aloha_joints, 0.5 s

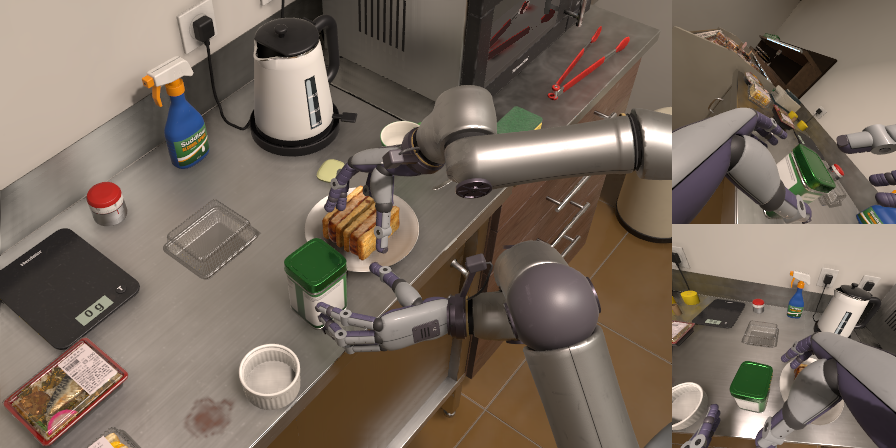R joints -36 38 75 -34 46 71, 605 50 182, -2 42 -91, 97 -21 -12, 101, tips 17 -8 137, 28 110 138, 5 110 138, -11 31 89. L joints -36 48 107 73 -87 44, 570 106 97, 99 -1 -17, -1 -100 0, 98, tips 17 5 137, 28 -108 138, 5 -109 138, -17 -110 134. Camera 71 630 1045, 48 -48 -74, -73 -68 -3
[-0.635, 0.831, 1.874, 1.279, -1.517, 0.772, 0.92, 0.017, 0.005, 0.137, 0.028, -0.108, 0.138, 0.005, -0.109, 0.138, -0.017, -0.110, 0.134, -0.626, 0.661, 1.312, -0.590, 0.796, 1.235, 0.96, 0.017, -0.008, 0.137, 0.028, 0.110, 0.138, 0.005, 0.110, 0.138, -0.011, 0.031, 0.089]

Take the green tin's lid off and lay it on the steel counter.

[-0.636, 0.829, 1.876, 1.278, -1.516, 0.770, 0.93, 0.017, 0.006, 0.137, 0.028, -0.108, 0.139, 0.005, -0.109, 0.138, -0.018, -0.110, 0.134, -0.593, 0.773, 1.232, -0.569, 0.645, 0.999, 0.96, 0.017, -0.007, 0.137, 0.028, 0.110, 0.137, 0.005, 0.110, 0.138, -0.011, 0.030, 0.088]
